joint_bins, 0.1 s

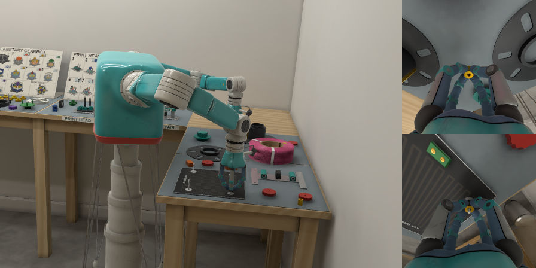R joints 55 101 -75 124 -92 63 -34, 322 -449 891, 1 0 -100, -32 -95 0, 9, tips 0 -10 123, 11 0 123, 0 12 123, -11 0 123. L joints 71 28 -59 90 -106 99 -32, 464 77 924, 0 0 -100, -21 -98 0, 9, tips 0 11 122, 12 0 123, 0 -11 123, -11 0 123. Torso joints 450. Base. Camera -91 -1798 1471, 21 94 -28, 98 -20 6

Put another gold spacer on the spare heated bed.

127 127 128 128 127 127 128 0 128 123 131 135 128 133 128 135 133 121 128 132 128 128 128 128 128 128 128 0 128 128 128 128 128 128 128 128 128 128 128 128 128 128 128 128
